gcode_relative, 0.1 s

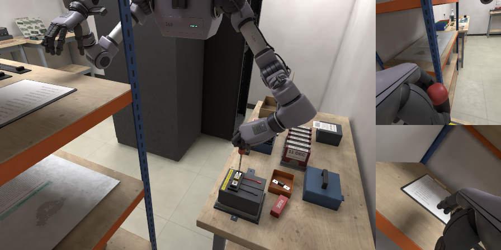R 537 -224 544, 26 -2 -97, 96 5 26, 96, tips 15 -12 123, 26 105 124, 5 106 125, -16 106 122, -40 102 103. L 443 393 275, -38 -24 -89, -53 85 0, 24, tips 16 -27 124, 22 -67 125, 5 -65 125, -12 -43 56, -28 -41 51. Base. Camera 1144 476 755, -79 -33 -52, -39 92 0

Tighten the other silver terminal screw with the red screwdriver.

T2 G91 G1 X0.0 Y0.0 Z0.0 A0.0 B0.0 C0.0 S9.2
